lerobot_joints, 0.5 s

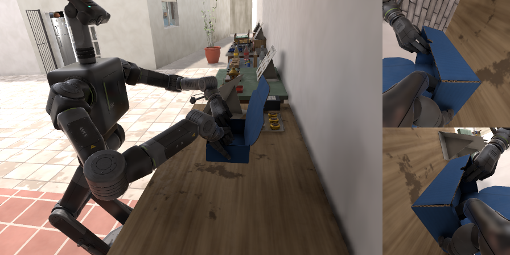R joints 59 46 -62 102 76 -53 -53, 523 -125 183, 49 0 -87, 0 100 -1, 6, tips 15 36 124, 23 58 124, 7 57 124, -10 43 56, -22 42 51. L joints 58 42 -60 101 73 -55 -52, 525 108 183, 50 0 -87, 1 100 0, 5, tips 13 -36 124, 23 -57 123, 6 -56 123, -10 -44 55, -22 -42 51. Torso joints 342. Base. Camera 516 -910 664, -14 90 -42, 99 11 -8
{"right_j1.pos": 59.3, "right_j2.pos": 45.8, "right_j3.pos": -62.0, "right_j4.pos": 101.9, "right_j5.pos": 76.4, "right_j6.pos": -52.8, "right_j7.pos": -52.8, "right_grip.pos": 6, "right_thumb_x.pos": 14.7, "right_thumb_y.pos": 36.2, "right_thumb_z.pos": 124.2, "right_index_x.pos": 22.6, "right_index_y.pos": 57.9, "right_index_z.pos": 124.1, "right_middle_x.pos": 6.6, "right_middle_y.pos": 56.8, "right_middle_z.pos": 124.1, "right_ring_x.pos": -10.0, "right_ring_y.pos": 43.5, "right_ring_z.pos": 55.7, "right_little_x.pos": -22.3, "right_little_y.pos": 42.2, "right_little_z.pos": 50.8, "left_j1.pos": 58.0, "left_j2.pos": 42.4, "left_j3.pos": -59.9, "left_j4.pos": 101.4, "left_j5.pos": 73.4, "left_j6.pos": -54.7, "left_j7.pos": -51.5, "left_grip.pos": 5, "left_thumb_x.pos": 12.9, "left_thumb_y.pos": -36.2, "left_thumb_z.pos": 123.7, "left_index_x.pos": 22.8, "left_index_y.pos": -56.6, "left_index_z.pos": 123.4, "left_middle_x.pos": 6.1, "left_middle_y.pos": -56.3, "left_middle_z.pos": 123.4, "left_ring_x.pos": -10.1, "left_ring_y.pos": -43.7, "left_ring_z.pos": 55.3, "left_little_x.pos": -22.2, "left_little_y.pos": -41.6, "left_little_z.pos": 51.1, "t1.pos": 342.3, "forward.pos": 0.0, "left.pos": 0.0, "turn_left.pos": 0.0}

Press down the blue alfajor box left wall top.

{"right_j1.pos": 59.1, "right_j2.pos": 45.6, "right_j3.pos": -61.9, "right_j4.pos": 101.4, "right_j5.pos": 76.5, "right_j6.pos": -52.2, "right_j7.pos": -53.3, "right_grip.pos": 0, "right_thumb_x.pos": 14.3, "right_thumb_y.pos": 46.0, "right_thumb_z.pos": 121.6, "right_index_x.pos": 22.5, "right_index_y.pos": 57.0, "right_index_z.pos": 123.8, "right_middle_x.pos": 6.2, "right_middle_y.pos": 53.1, "right_middle_z.pos": 122.2, "right_ring_x.pos": -9.8, "right_ring_y.pos": 42.8, "right_ring_z.pos": 56.4, "right_little_x.pos": -21.0, "right_little_y.pos": 42.0, "right_little_z.pos": 51.2, "left_j1.pos": 58.1, "left_j2.pos": 42.0, "left_j3.pos": -60.0, "left_j4.pos": 100.8, "left_j5.pos": 73.6, "left_j6.pos": -54.7, "left_j7.pos": -51.9, "left_grip.pos": 0, "left_thumb_x.pos": 13.2, "left_thumb_y.pos": -48.2, "left_thumb_z.pos": 119.7, "left_index_x.pos": 22.5, "left_index_y.pos": -54.1, "left_index_z.pos": 122.4, "left_middle_x.pos": 5.7, "left_middle_y.pos": -50.5, "left_middle_z.pos": 120.5, "left_ring_x.pos": -10.3, "left_ring_y.pos": -43.0, "left_ring_z.pos": 55.8, "left_little_x.pos": -21.2, "left_little_y.pos": -41.6, "left_little_z.pos": 50.4, "t1.pos": 342.3, "forward.pos": -0.9, "left.pos": -0.1, "turn_left.pos": 0.0}
